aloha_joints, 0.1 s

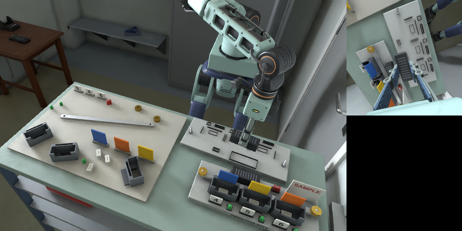R joints -145 -61 -99 96 -62 80 -25, 525 112 1018, -1 -1 -100, -99 16 1, 33. Torso joints 405. Base. Camera 1110 37 1616, -69 -20 -70, -32 95 5
[-2.529, -1.064, -1.733, 1.684, -1.076, 1.391, -0.434, 0.24, 0.405, 0.000, 0.000, 0.000]

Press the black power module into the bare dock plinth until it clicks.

[-2.575, -1.116, -1.781, 1.709, -1.133, 1.328, -0.435, 0.00, 0.406, 0.000, 0.000, 0.000]
